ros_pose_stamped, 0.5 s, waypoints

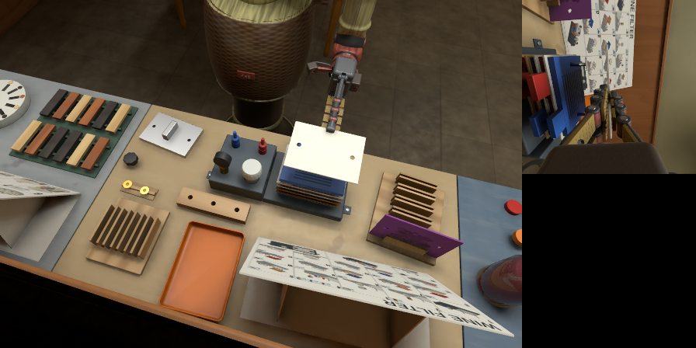R 484 289 193, 99 -4 -13, 13 1 99, 3. Base. Camera 983 227 785, -49 -10 -87, -23 97 2
pose: {position: {x: 0.4841, y: 0.2892, z: 0.1934}, orientation: {x: 0.537, y: 0.525, z: 0.456, w: 0.478}}
gripper: {position: 0.0025}
base: {forward: 0.0000, left: 0.0000, turn_left: 0.000}

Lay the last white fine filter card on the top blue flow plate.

pose: {position: {x: 0.4818, y: 0.2776, z: 0.1516}, orientation: {x: 0.507, y: 0.495, z: 0.492, w: 0.506}}
gripper: {position: 0.0002}
